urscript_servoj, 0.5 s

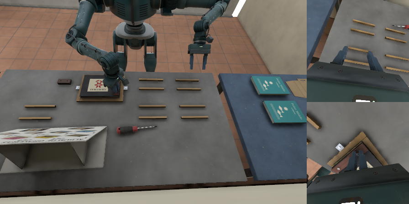R joints 71 14 -62 70 63 -104 166, 551 -84 917, 0 -2 -100, 88 -47 1, 8. L joints 83 91 -84 131 55 -56 -130, 454 366 999, 71 1 -71, 0 -100 -1, 60. Torso joints 379. Base. Camera 1033 54 1583, -51 8 -85, 4 100 7
servoj([1.2386, 0.2423, -1.0908, 1.2143, 1.1052, -1.8205, 2.8925]) # right
rq_move(237) # right
servoj([1.4409, 1.5923, -1.4733, 2.2843, 0.9649, -0.9829, -2.2616]) # left
rq_move(116) # left
set_torso([0.379])
set_base([0.000, 0.000, 0.0000])

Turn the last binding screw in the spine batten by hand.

servoj([1.2826, 0.2679, -1.1744, 1.2184, 1.1900, -1.7660, 2.0846]) # right
rq_move(202) # right
